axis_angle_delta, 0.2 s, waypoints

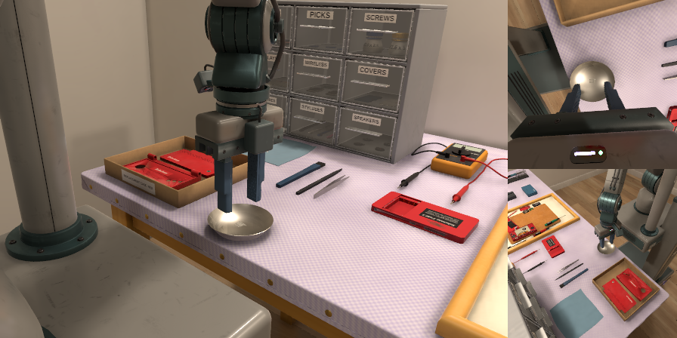R -5 371 798, 0 0 -100, 13 99 0, 42. Camera 327 -10 1046, -58 72 -38, 77 64 3

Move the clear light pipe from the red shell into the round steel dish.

position: 0.0 -0.1 6.9; rotation: 0.61 0.76 0.25 0.5; gripper: 10.6
